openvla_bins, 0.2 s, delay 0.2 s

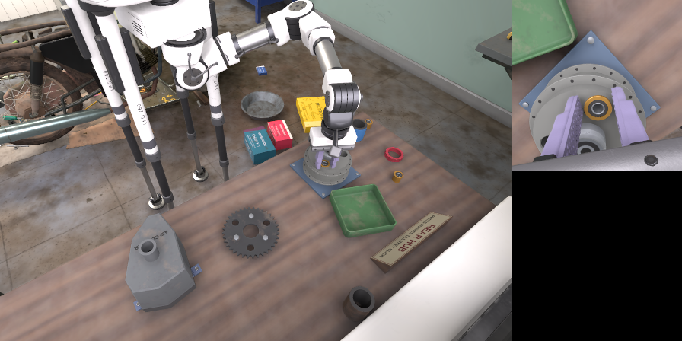R 197 -20 875, 0 65 76, -100 5 -4, 32. Base. Camera 740, 0 -65 -76

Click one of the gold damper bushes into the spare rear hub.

128 120 126 128 128 128 73 128 128 128
